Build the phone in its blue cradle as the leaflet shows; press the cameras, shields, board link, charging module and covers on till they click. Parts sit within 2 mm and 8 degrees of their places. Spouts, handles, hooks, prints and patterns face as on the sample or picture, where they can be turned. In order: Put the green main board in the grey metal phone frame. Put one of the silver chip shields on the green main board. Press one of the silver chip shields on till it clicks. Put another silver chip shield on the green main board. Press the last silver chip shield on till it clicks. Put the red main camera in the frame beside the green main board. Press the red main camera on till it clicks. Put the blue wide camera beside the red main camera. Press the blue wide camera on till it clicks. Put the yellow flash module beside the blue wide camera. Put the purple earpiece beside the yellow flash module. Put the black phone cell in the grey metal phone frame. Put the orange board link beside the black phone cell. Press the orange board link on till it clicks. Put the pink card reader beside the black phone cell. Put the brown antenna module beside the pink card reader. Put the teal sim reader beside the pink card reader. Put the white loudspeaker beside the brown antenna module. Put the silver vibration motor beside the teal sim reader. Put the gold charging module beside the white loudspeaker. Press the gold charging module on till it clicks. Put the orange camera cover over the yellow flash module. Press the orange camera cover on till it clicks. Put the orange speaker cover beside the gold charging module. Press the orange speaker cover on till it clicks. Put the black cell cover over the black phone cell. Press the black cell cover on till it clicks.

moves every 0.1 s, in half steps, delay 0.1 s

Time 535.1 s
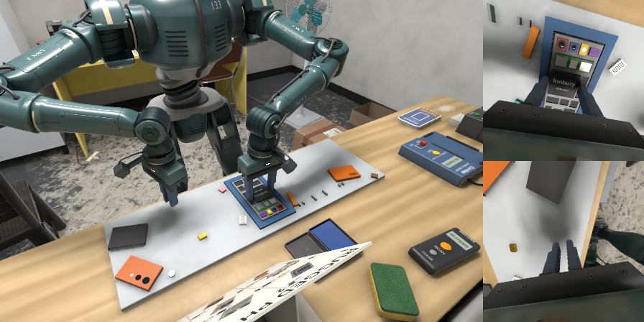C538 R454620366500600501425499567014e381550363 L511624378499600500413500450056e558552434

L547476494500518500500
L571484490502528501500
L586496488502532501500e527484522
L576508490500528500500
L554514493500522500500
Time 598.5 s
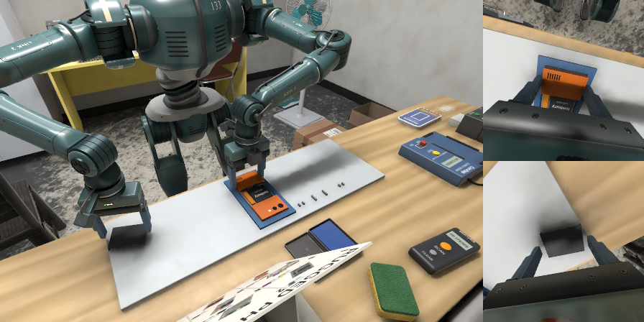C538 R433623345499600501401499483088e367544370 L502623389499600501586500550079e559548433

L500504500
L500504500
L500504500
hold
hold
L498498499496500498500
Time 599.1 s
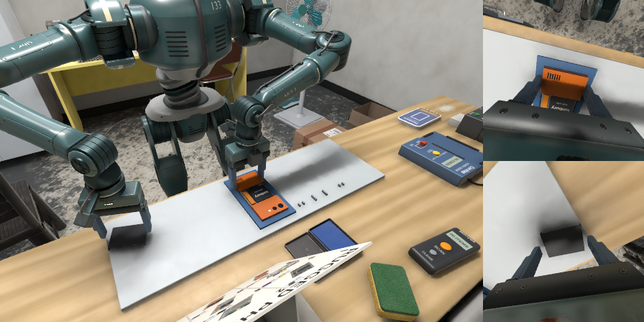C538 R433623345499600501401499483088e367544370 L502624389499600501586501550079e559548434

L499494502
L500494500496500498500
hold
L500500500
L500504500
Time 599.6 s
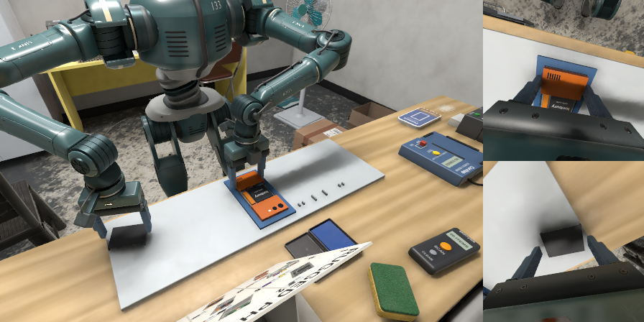C538 R433623345499600501401499483088e367544370 L502623389500600498586501550079e559548434

hold
hold
L498502499
hold
L500502500
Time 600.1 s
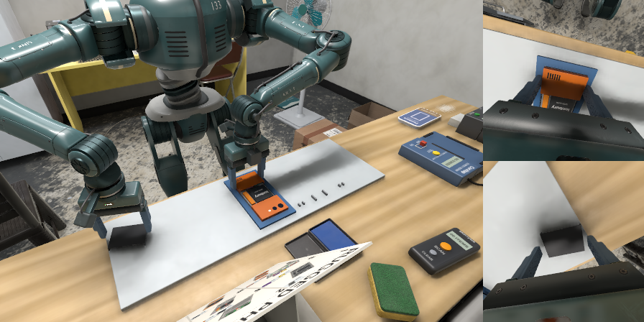C538 R433623345499600501401499483088e367544370 L502624389500600498586501550079e559548434

hold
hold
L500502500500500500510
L500502500500500500504
hold
hold
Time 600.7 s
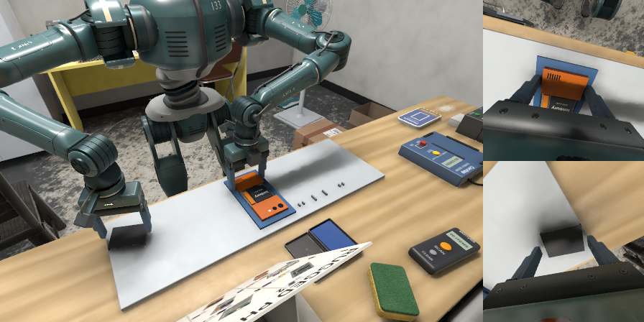C538 R433623345499600501401499483088e367544370 L502624389500600498586501550083e559548434

L500496500
L500488500
L500486500
hold
hold
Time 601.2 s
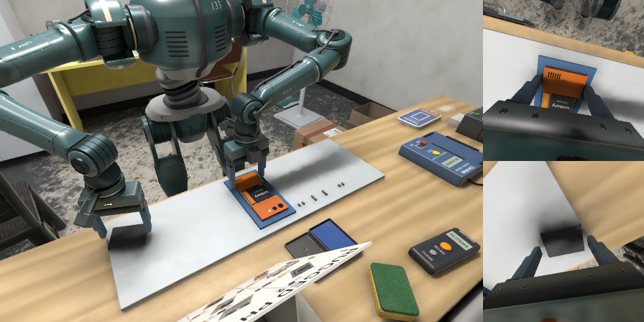C538 R433623345499600501401499483088e367544370 L502622389500600498586501550083e560547434

hold
L500500500501500498475
hold
hold
hold
hold
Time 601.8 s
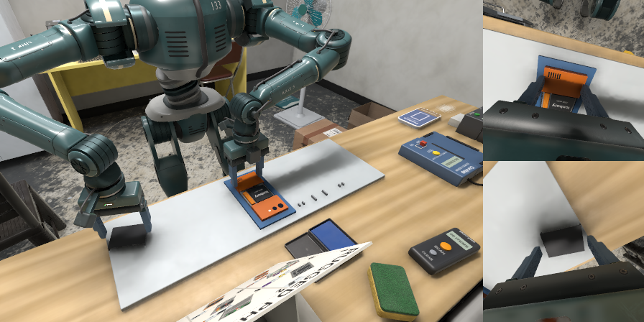C538 R433623345499600501401499483088e367544370 L502622390501600499586500550065e559547433

hold
R500504500 L501500498501500503500
R500512500 L503504499503500504500
R500518500 L503512499
R500520500 L500520500502500501500
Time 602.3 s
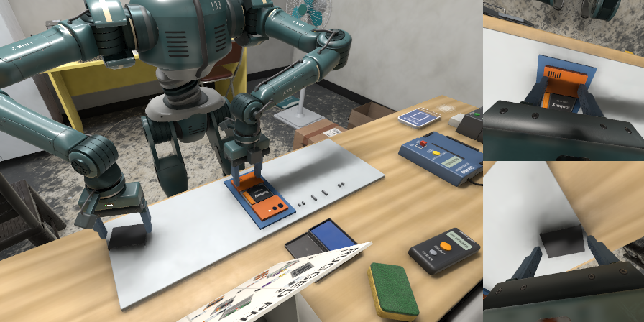C538 R433624345499600501401500483088e367544370 L502623389500600499586501550058e560548434

R500514500 L500526500
R501508498 L499534502
L499540502
hold
L500528500
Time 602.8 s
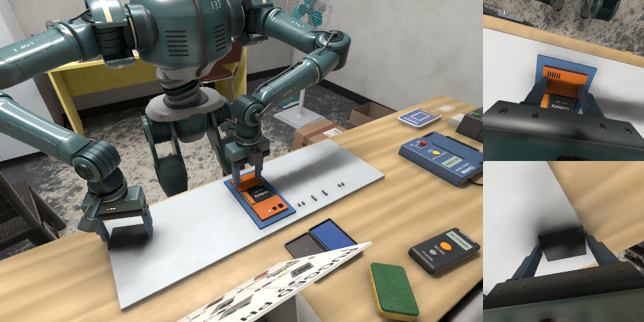C538 R433627346499600500401499483088e368545370 L503623389500600500586501550058e559548434

L500512500
L500504500
L500502500
hold
hold
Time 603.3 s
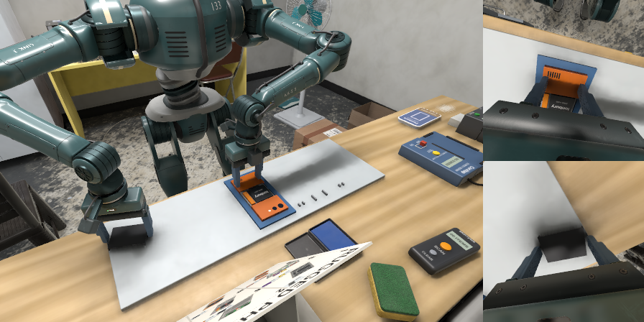C538 R433627345499600501401499483088e367545370 L503623389499600500586500550058e559548434

hold
R500502500500500500485 L500502500500500500503
L500502500500500500503
hold
hold
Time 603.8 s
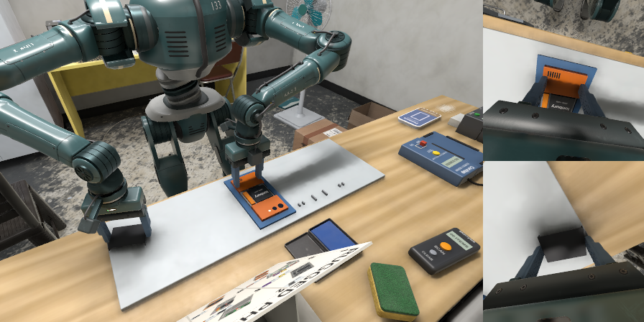C538 R433627345499600501401499483079e367545370 L503623389499600500586501550061e559548434

R500494500 L500498500
R500480500 L500492500
R513470504500498500500 L511482505
R537472515500494500500 L532474513
R565478527500492500500e542494473 L554472521
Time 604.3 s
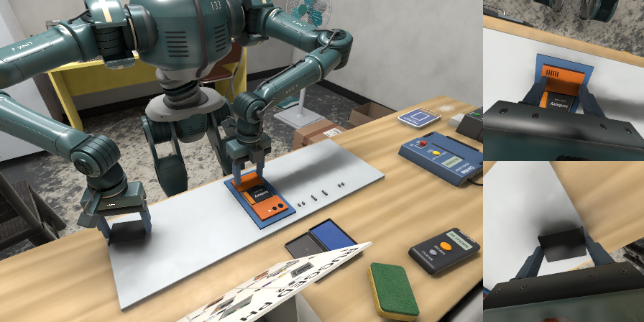C538 R436622347500600501402500481079e368544369 L505620391499600500586500550061e562546436

R587484537500488500500 L573476528
R600488541500486500500 L584476533
R604492543500486500500 L587474535
R604494543500488500500 L587470535e549472570
R604496543501488498500 L587468535e543472572
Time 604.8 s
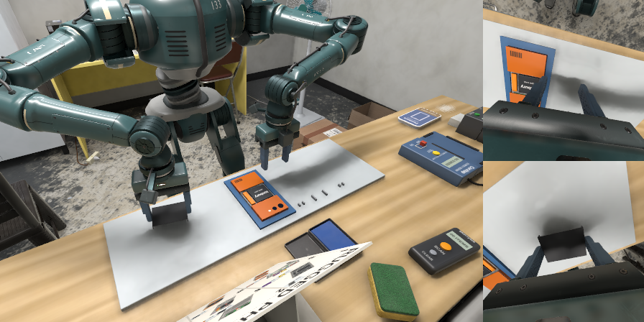C538 R459619356499600501404499471079e384545361 L524614398499600500586501550061e574542449

R602498542501486498500 L587468535e538476574
R602500542500486500500 L587468535e533482575
R604502543500486500500 L577472530e525486568
R604504543500486500500 L559478524e518486555
R601508544501486498500 L537488515
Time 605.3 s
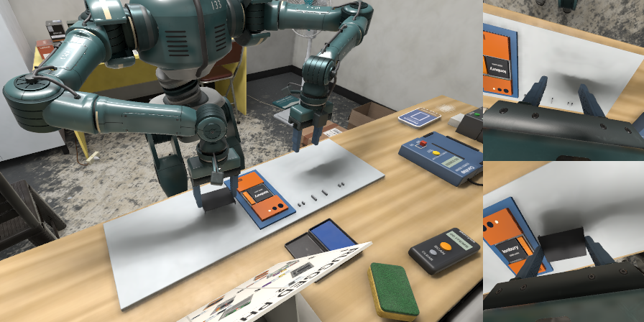C538 R486619368499600501409499460079e410548357 L546606407499600500587501550061e583536469

R602508542499486497500 L517494506
R591510537498488499500
R570512529500492500500
R544510519501494498500
R518506509
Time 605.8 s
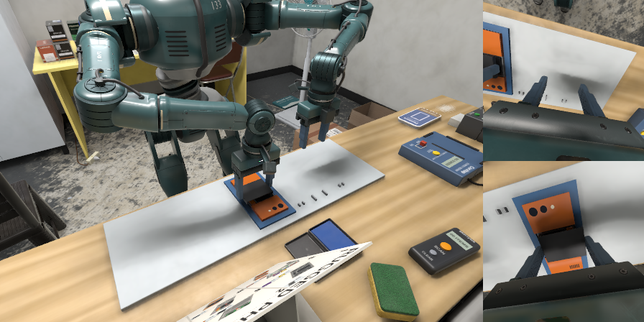C538 R508622378499600501413499450079e435552362 L549604408499600500587501550061e584535473

R504502502
hold
hold
R501502498493500497500
R501504498487500494500
R499504497
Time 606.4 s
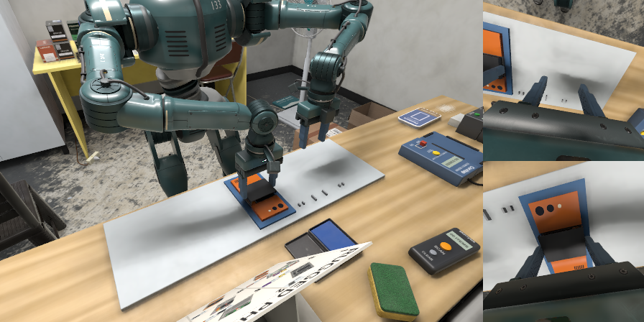C538 R509623378501600499414500450079e437552363 L549604408500600500587500550061e584535473

R499506497
R499504502
R498504504
R498504504
R499506502503500504500
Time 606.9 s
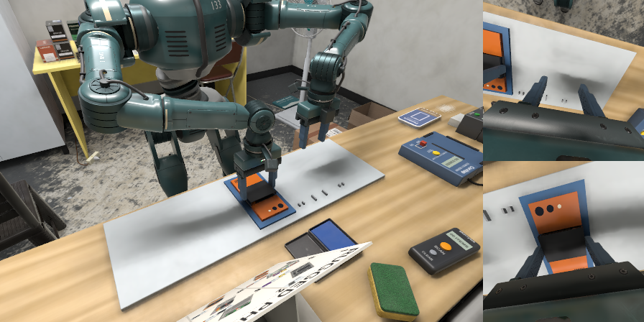C538 R509624378503600495414500450079e437552363 L549604408500600500587500550061e584535473

R500508500506500505500
R501508498507500503500
R501506498505500503500
hold
R500502500
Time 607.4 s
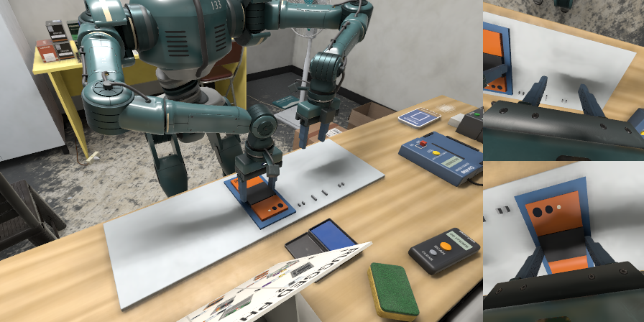C538 R509626378499600500414499450079e438554363 L549604408500600500587500550061e584535473

R500504500
hold
hold
R500502500500500500510
R500502500500500500504
hold
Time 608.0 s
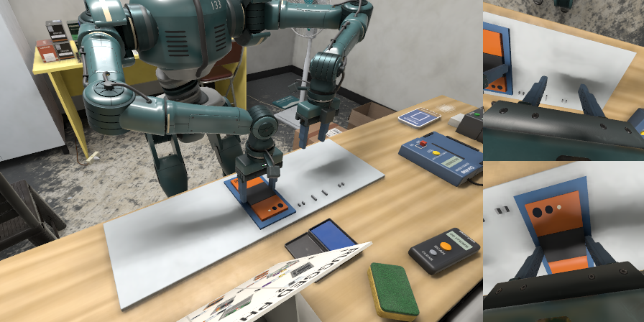C538 R509626378499600500414499450083e438554363 L549605408500600500587500550061e584535473

hold
R500496500
R500488500
R500484500
hold
hold
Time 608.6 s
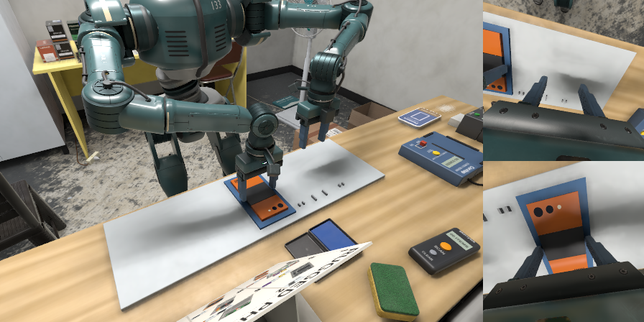C538 R509624378499600500414499450083e437553363 L549604408500600500587500550061e584535473

hold
R500500500500500500475
hold
hold
hold
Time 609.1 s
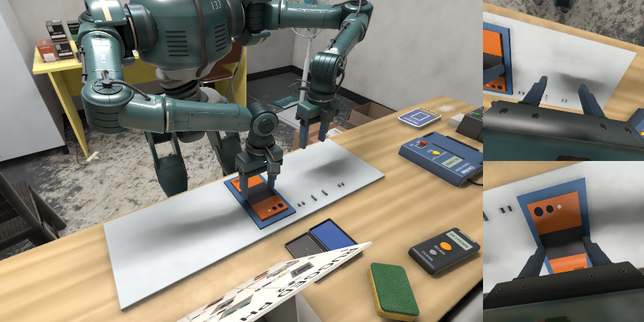C538 R509624378499600500414499450068e437553363 L549604408500600500587500550061e584535473

hold
hold
R500502500
R500506500
R500512500
R500518500
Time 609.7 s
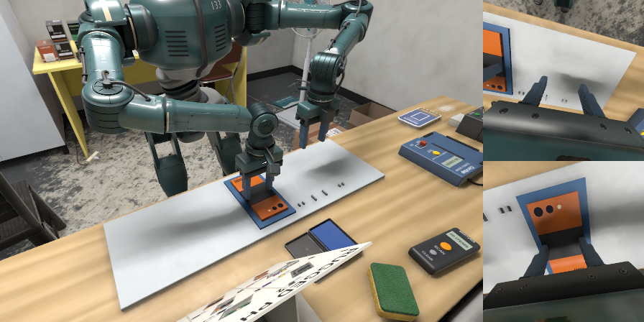C538 R509624378500600500414500450058e438553363 L549604408500600500587500550061e584535473

R500526500
R500536500
R500540500502500501500
R498542499
R498532499
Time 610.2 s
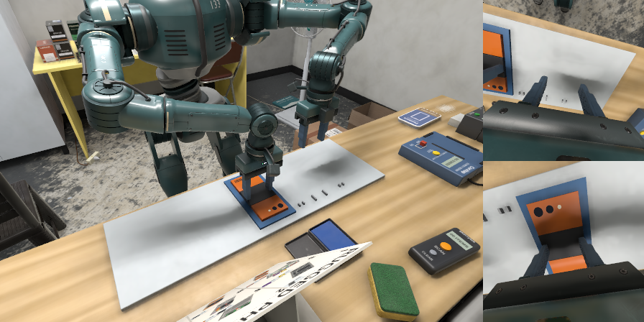C538 R509625378500600500414500450058e438553363 L549604409500600500587500550061e584535473

R500512500
R500504500
R500504500
hold
hold
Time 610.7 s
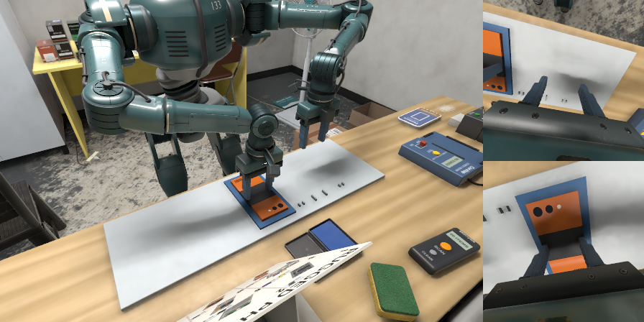C538 R509625378500600500414500450058e438553363 L549604408500600500587500550061e584535473

hold
R500496500500500500503
R498488499
R486478491
R470470484
R455460474
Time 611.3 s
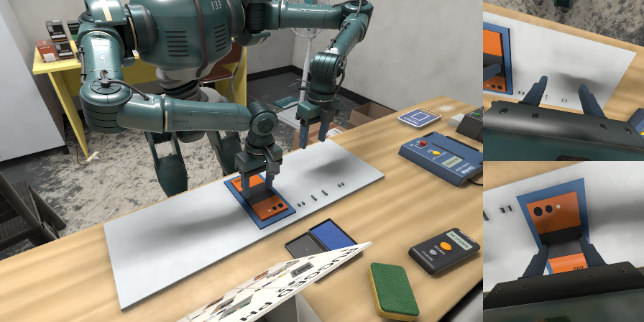C538 R508622377499600500414500450061e436552362 L549604408499600500587500550061e584535473

R445452467
R441448465
R442450468
R453458473
R467470482
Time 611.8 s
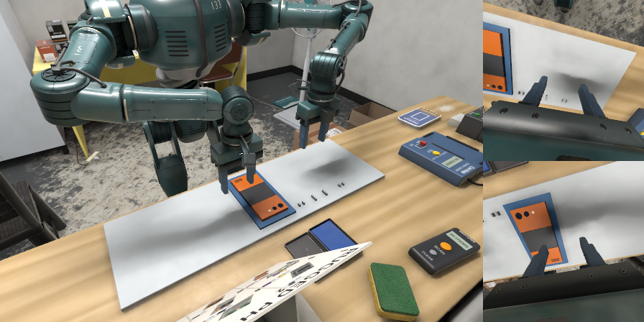C538 R495610369500600500414500450061e421545357 L549604408499600500587501550061e584535473

R483484490
hold
R498500499
hold
hold
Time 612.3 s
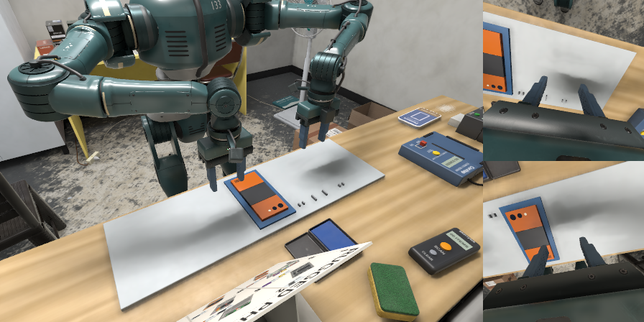C538 R490606367500600500414500450061e416543357 L549604408499600500587500550061e584535473

hold
hold
hold
hold
hold
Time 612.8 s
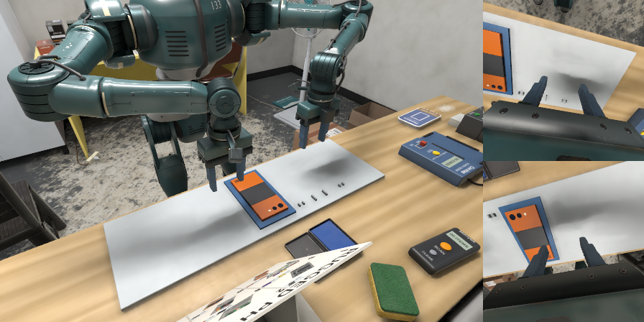C538 R490606367499600500414500450061e416543357 L549604408500600500587500550061e584535473

done
